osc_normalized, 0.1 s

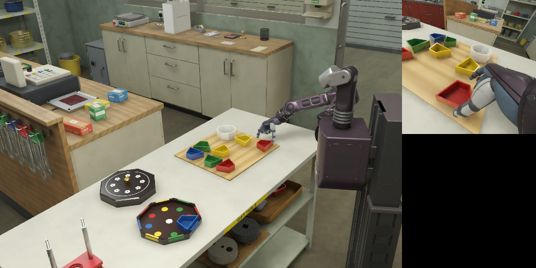R 328 -482 61, 19 44 -88, 90 -44 -3, 50, tips 12 -3 105, 13 82 105, 5 37 62, -8 33 55, -18 33 50. Base. Camera 262 1317 1013, 19 -87 -46, -98 -19 -5

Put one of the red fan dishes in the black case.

[0.006, 0.019, -0.030, 0.000, 0.000, 0.000, -0.23, 0.000, 0.000, 0.000, 0.000, 0.000, 0.000, 0.000, 0.000, 0.000, 0.000, 0.000, 0.000, 0.000, 0.000, 0.000, 0.000, 0.000, 0.000]
